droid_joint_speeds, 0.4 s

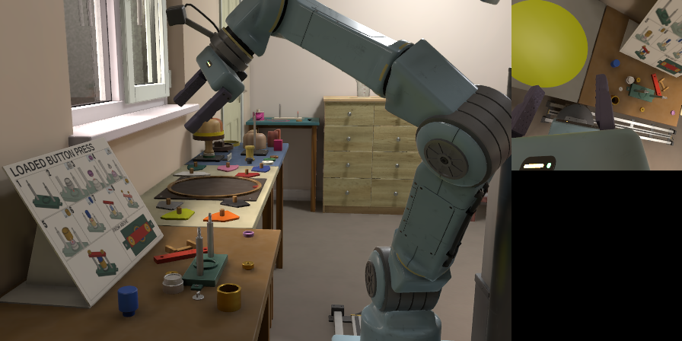R joints 80 -47 42 98 31 91 88, 422 150 446, 72 2 -69, 41 -82 39, 72. Torso joints 461. Camera 216 930 491, 12 -97 -19, -99 -12 -1

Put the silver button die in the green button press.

[-0.15, 0.47, 0.13, 0.25, 0.23, 0.03, -1.07, 0.19, 0.000]
